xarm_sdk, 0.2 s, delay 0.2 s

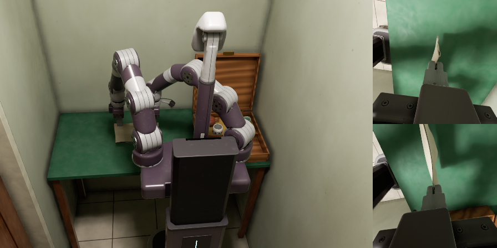R 380 147 187, 0 0 -100, 100 -1 0, 2. L 384 317 187, 0 0 -100, 100 0 0, 2. Base. Camera -945 212 1350, 74 -13 -66, -12 -99 6
right.set_servo_cartesian([380.4, 146.9, 186.6, 179.8, -0.1, 89.5])
right.set_gripper_position(20)
left.set_servo_cartesian([384.3, 317.5, 186.5, 179.9, -0.2, 89.9])
left.set_gripper_position(19)
base.move(0.0, 0.0, 0.0)

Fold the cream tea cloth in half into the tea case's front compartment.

right.set_servo_cartesian([368.7, 88.9, 199.6, 179.9, 0.0, 89.5])
right.set_gripper_position(0)
left.set_servo_cartesian([372.2, 259.7, 199.2, 179.8, -0.2, 89.8])
left.set_gripper_position(0)
base.move(0.0, 0.2, 0.0)
